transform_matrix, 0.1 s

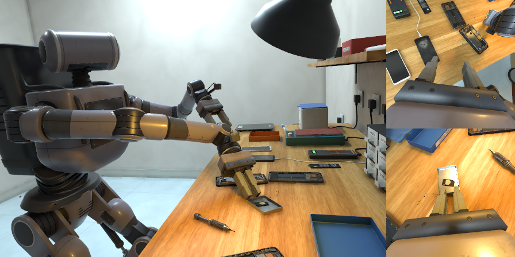R 649 -127 20, 47 -59 -65, -78 -62 0, 18. L 513 197 144, 55 -38 -74, -56 -83 0, 60. Camera 729 -835 339, -30 94 -18, 95 29 -9
right matrix: 0.408 -0.781 0.473 0.649 -0.510 -0.625 -0.591 -0.127 0.757 0.000 -0.653 0.020; gripper: 0.018
left matrix: 0.616 -0.561 0.554 0.513 -0.415 -0.828 -0.377 0.197 0.670 0.002 -0.742 0.144; gripper: 0.060

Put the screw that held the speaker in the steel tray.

right matrix: 0.409 -0.780 0.473 0.649 -0.509 -0.625 -0.591 -0.127 0.757 0.001 -0.653 0.018
left matrix: 0.616 -0.560 0.554 0.513 -0.415 -0.828 -0.377 0.197 0.670 0.002 -0.742 0.144
